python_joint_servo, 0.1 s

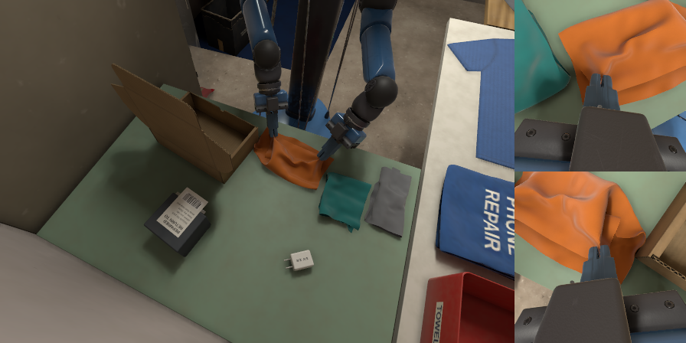R joints -36 4 85 0 -53 0, 491 78 49, 47 33 -82, 58 -82 0, 2. L joints 18 -4 93 29 -68 -56, 505 248 50, 49 -31 -81, -54 -84 0, 2. Torso joints 773. Base. Camera 944 262 702, -41 -23 -88, -44 90 -2
right.servo_j([-0.621, 0.064, 1.479, -0.004, -0.928, 0.009])
right.gripper.move(0.002)
left.servo_j([0.313, -0.062, 1.622, 0.503, -1.183, -0.985])
left.gripper.move(0.002)
torso.move(0.773)
base.move(0.000, 0.000, 0.000)

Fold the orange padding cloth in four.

right.servo_j([-0.623, 0.061, 1.477, -0.004, -0.923, 0.009])
right.gripper.move(0.004)
left.servo_j([0.311, -0.062, 1.618, 0.498, -1.185, -0.980])
left.gripper.move(0.000)
